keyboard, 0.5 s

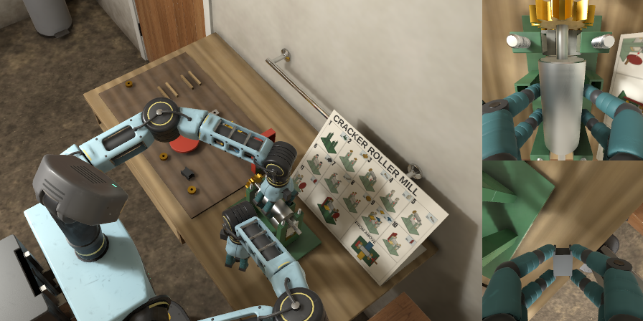R -7 1200 517, 0 100 0, -30 0 -96, 17, tips 19 -16 130, 19 17 130, -19 17 130, -19 -16 130. L 89 1155 653, 0 100 1, 81 0 59, 42, tips 19 28 130, 19 -30 131, -19 -30 131, -19 29 131. Base. Camera 2119, 0 82 57, 100 1 0

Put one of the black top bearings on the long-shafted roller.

R> a1 x15 middle 0 2 1 L> a1 f7 s1 thumb 0 30 11 index 0 -46 22 middle 0 -46 22 ring 0 45 22
